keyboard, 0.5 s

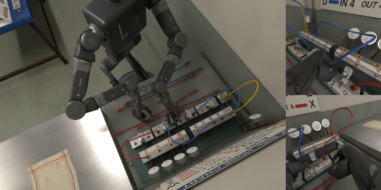R -26 972 247, 64 72 -27, -38 0 -93, 13, tips 16 28 124, 15 67 125, 6 44 74, -10 41 66, -21 40 59. L 101 988 216, -15 72 -68, -97 1 23, 0, tips 16 -36 124, 16 -58 126, 7 -45 62, -10 -43 56, -22 -42 51. Base. Camera 1076, -6 93 37, 100 7 0

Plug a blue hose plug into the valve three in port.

R> w1 L> f2 x1 thumb -3 19 12 index -5 -18 13 middle 0 -1 -1 ring 0 0 -1
